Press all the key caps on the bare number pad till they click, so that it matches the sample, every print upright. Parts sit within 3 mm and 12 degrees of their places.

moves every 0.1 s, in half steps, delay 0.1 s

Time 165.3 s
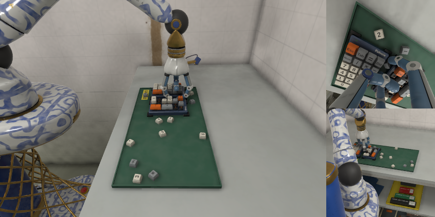C533 R510590412500600500499500400041t500529602i525514647m476514647e439487413

R488498501
R490500500t500500501
R489500498
R487500499
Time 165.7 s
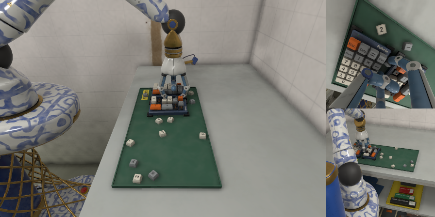C533 R508590412500600500499500400041t500529602i525514647m476514647e437486413

R488498501t500500499
R490498500
R489500498
R489500498t500500501
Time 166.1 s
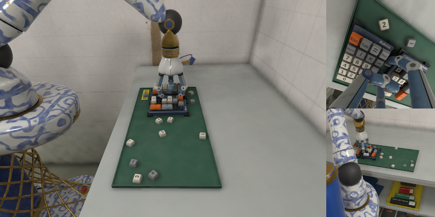C533 R505590412500600500499500400041t500529602i525514647m476514647e436484413

R494500499
R496500501
hold
Rt500500499
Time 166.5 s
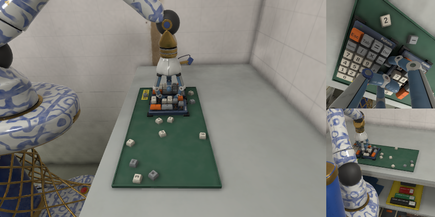C533 R504590412500600500499500400041t500529603i525514647m476514647e435483413

hold
hold
hold
R502500500t500500501
